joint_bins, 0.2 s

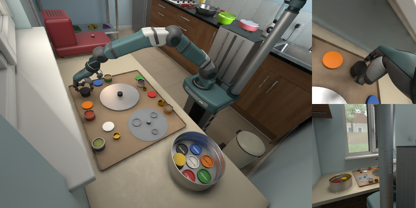R joints 22 50 64 30 0, 750 -261 50, 0 0 -100, 93 -37 0, 34, tips 15 12 124, 15 79 126, 6 43 74. Torso joints 488. Base. Camera 815 434 626, -46 -53 -71, -83 54 14

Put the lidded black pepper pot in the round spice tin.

124 114 137 134 126 47 129 132 127 129 125 127 128 128 128 128 128 128 128
